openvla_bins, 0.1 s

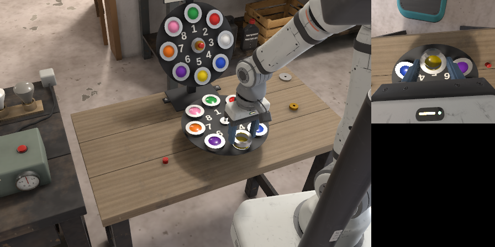R 160 35 1051, -3 73 68, -91 26 -31, 58. Camera 847, 2 -73 -68

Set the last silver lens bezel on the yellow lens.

129 130 130 128 128 128 121
